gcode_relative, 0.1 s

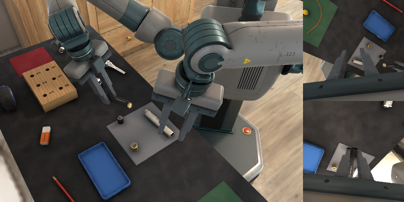R 321 -406 94, -1 30 -95, -90 41 14, 19. L 488 -202 195, -2 -14 -99, -8 -99 14, 38. Camera 873 -203 738, -65 -8 -75, -15 99 2

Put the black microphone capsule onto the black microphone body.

T1 G91 G1 X-2.4 Y-15.3 Z3.3 A1.6 B-2.0 C3.1 S0.0
T2 G91 G1 X-14.8 Y-15.2 Z-12.2 A-0.8 B0.5 C-0.7 S38.1
